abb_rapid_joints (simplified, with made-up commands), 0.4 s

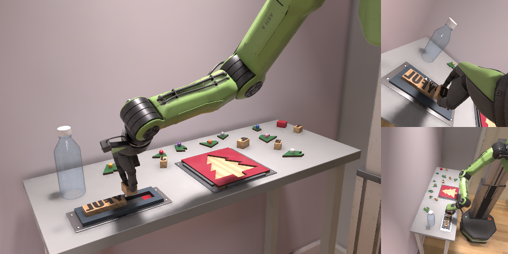R joints -8 38 94 -97 98, 330 -492 69, -9 -2 -100, -13 -99 3, 17, tips 15 24 124, 15 69 125, 7 45 63, -10 43 56. Torso joints 887. Base. Camera 713 241 491, -58 -74 -33, -78 63 -3
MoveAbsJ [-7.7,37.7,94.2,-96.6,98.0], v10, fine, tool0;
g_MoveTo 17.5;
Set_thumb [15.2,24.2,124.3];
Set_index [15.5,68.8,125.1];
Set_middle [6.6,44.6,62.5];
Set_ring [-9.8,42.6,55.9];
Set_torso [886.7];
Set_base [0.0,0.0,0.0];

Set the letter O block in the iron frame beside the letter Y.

MoveAbsJ [-8.1,37.9,92.4,-95.2,98.6], v30, fine, tool0;
g_MoveTo 2.2;
Set_thumb [16.2,36.0,121.6];
Set_index [16.9,56.9,122.4];
Set_middle [6.6,44.7,62.5];
Set_ring [-9.8,42.6,55.8];
